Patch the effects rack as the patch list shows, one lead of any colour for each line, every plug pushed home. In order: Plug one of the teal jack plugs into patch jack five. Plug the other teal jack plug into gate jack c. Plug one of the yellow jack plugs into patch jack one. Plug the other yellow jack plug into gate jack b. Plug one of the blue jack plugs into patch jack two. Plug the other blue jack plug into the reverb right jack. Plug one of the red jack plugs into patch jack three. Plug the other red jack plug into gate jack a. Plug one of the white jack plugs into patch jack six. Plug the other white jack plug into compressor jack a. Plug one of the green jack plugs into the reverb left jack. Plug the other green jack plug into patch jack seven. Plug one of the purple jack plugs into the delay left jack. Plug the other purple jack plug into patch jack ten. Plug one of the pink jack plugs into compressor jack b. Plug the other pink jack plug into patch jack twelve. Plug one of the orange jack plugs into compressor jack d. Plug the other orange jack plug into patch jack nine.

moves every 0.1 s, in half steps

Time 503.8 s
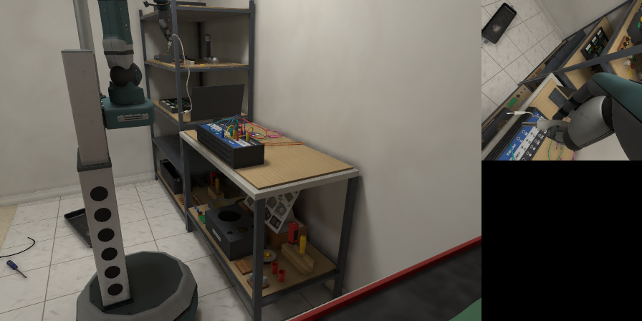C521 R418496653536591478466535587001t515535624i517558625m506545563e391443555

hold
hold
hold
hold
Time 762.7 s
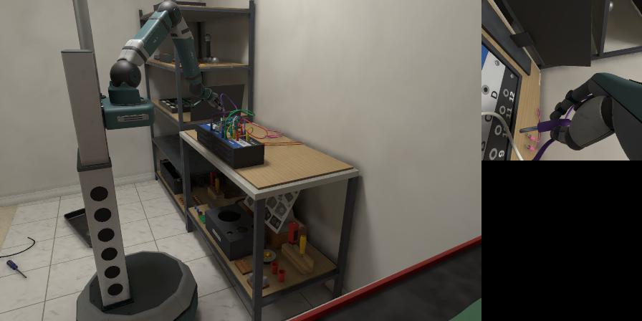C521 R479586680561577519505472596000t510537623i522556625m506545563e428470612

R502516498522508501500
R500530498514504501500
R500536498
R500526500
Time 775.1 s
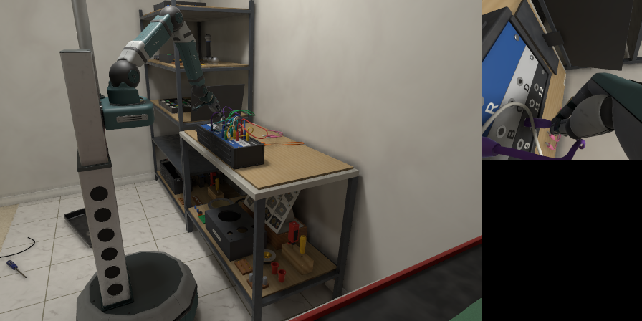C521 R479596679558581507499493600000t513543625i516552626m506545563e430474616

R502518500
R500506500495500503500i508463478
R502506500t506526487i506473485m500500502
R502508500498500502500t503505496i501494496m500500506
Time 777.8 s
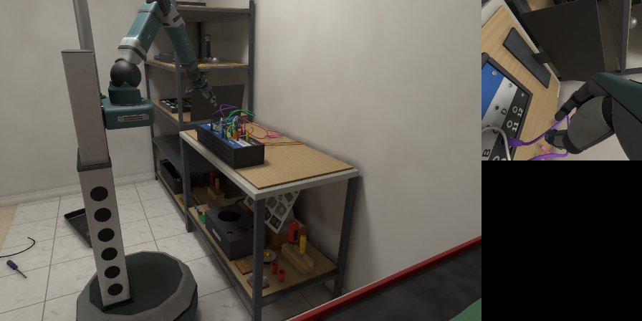C521 R466576682552585508495494600008t515530624i516563625m506544574e419460606

R429456552498506528500
R434464570497510534500
R445470586496516536500
R457478597496520536500
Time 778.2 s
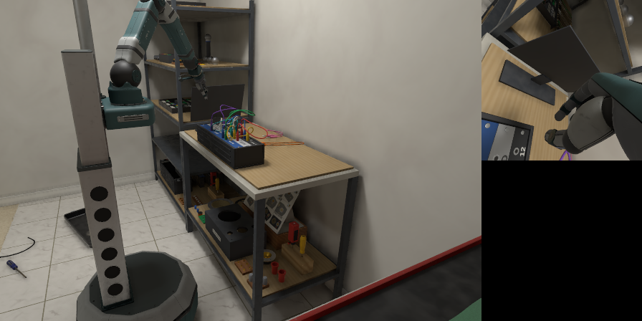C521 R453569697531595502505496600008t515530624i516563625m506544574e413459607

R472484582498518528500
R485494544499510514500
R494498511
hold
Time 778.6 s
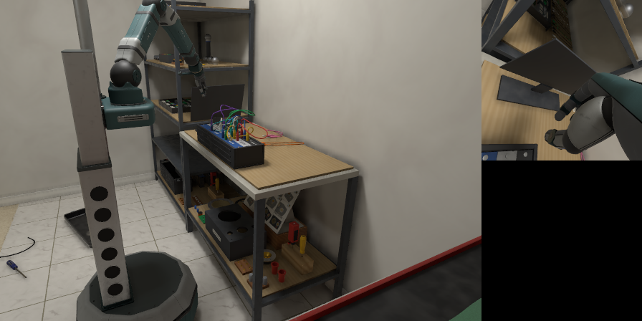C521 R450568705522598499511498599008t515530624i516563625m506544574e413462612

hold
Rt500499501i499503501
Rt500490502i499513502
Rt500475502i499528502
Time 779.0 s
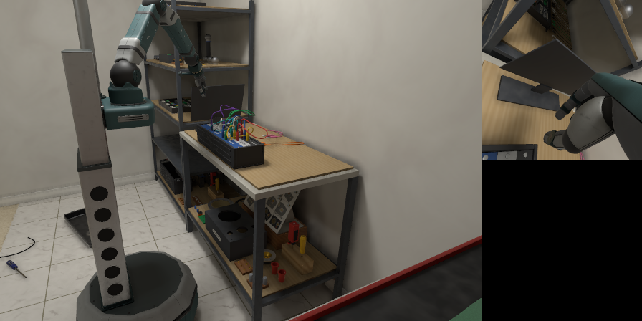C521 R450568705522598500511498599017t515525626i515570627m506544574e413462612

Rt500464499i500536498
Rt500467497i501530496
hold
hold
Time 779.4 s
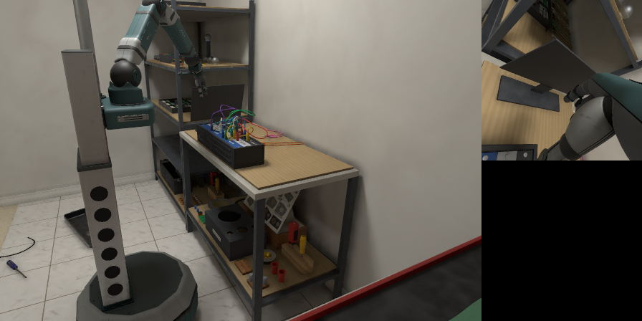C521 R450568705522598500511498599070t515490624i515605624m506544574e413462612

hold
hold
R533484509499496494500t500511501i500489502
R566466518501494486500
R586460520502492482500t500513500i500488501
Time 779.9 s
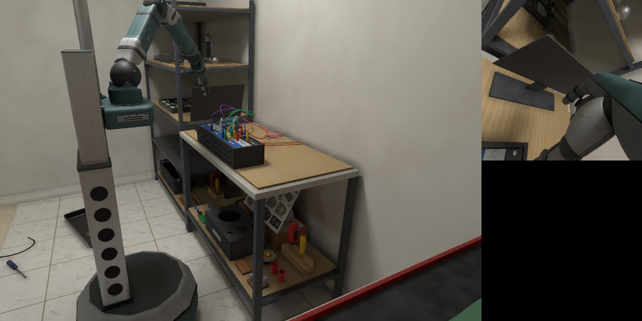C521 R457565707527596500509497600059t515496624i516597626m506544574e415463612

R588462517500492480500t500510496i499489493
R596466510500494480500t500511490i500489490
R601470505500496480500t500513484i500488483
R602476501500498482500t500509486i501490487
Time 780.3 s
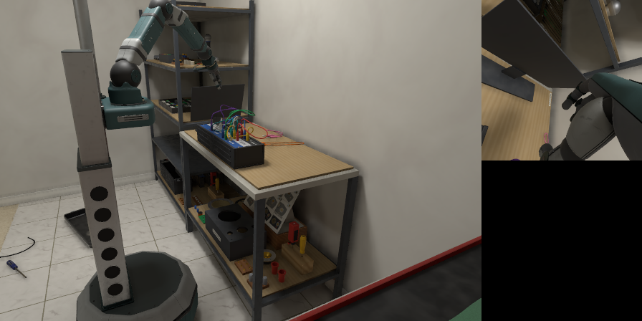C521 R476558710540592502504496600037t516511616i516582615m506544574e421466612

R597476498499498484500t501511491i501490492
R564486497499498487500t501505498i500501501
Rt501509497i501494497m500500498
Rt501503499i501496499m501500500
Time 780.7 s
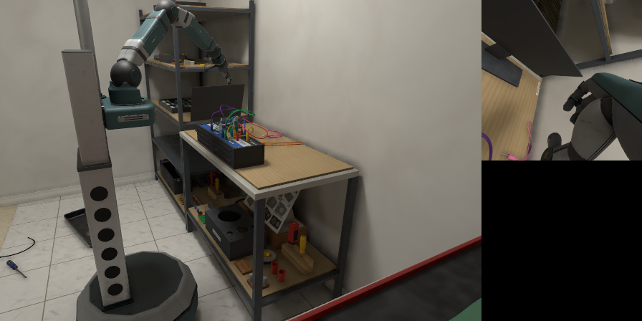C521 R490555710547588502502497600024t517521607i516575609m506544574e425469613

Rt500502499i500498499
Ri500498501m500500501
Rt500501500
Rt500500499i500498499
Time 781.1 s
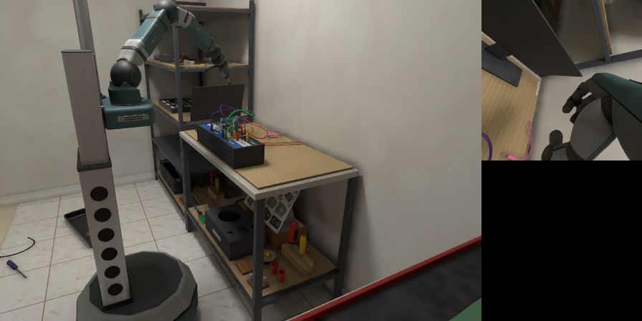C521 R490555710547588502502497600019t517523606i517570608m506544574e425468613

R500500498t501508498i502491497m500500498
Rt500501500i500499500m500500501
Ri500501501m500500501
Rt500497501m500500501
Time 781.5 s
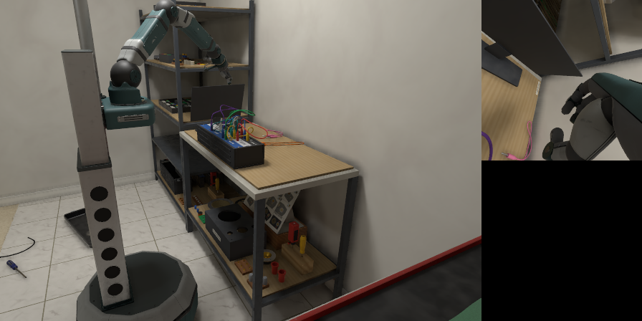C521 R490555710547588502502497600016t517525606i517568607m506543575e425468613

hold
B504500500
R500500500 B516500500
B532500500
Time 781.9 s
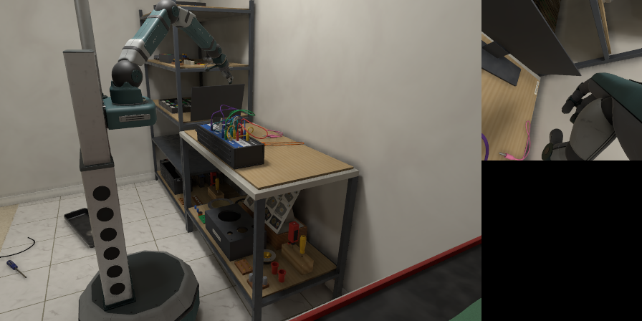C521 R492554711548588502502496600017t517524606i517569608m506544574e427468614

B547500501
B554500501
B555500501
B549500501
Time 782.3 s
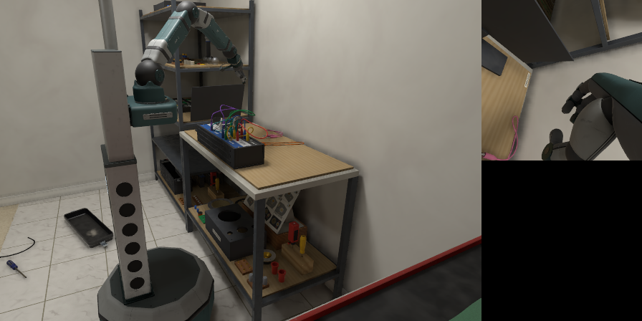C521 R512555721547588502502497600017t517524606i517569608m506544574e445468623

B538500501
B521500500
hold
hold
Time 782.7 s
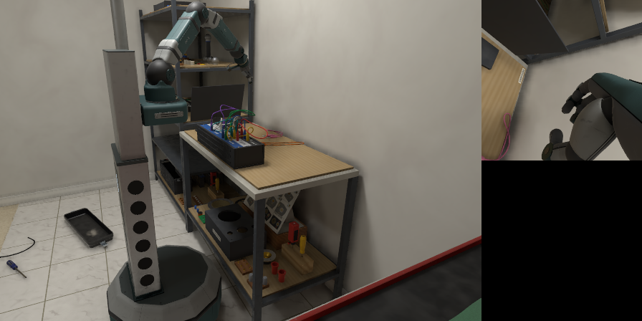C521 R519555724547588502502497600017t517524606i517569608m506544574e455468627

hold
hold
hold
hold
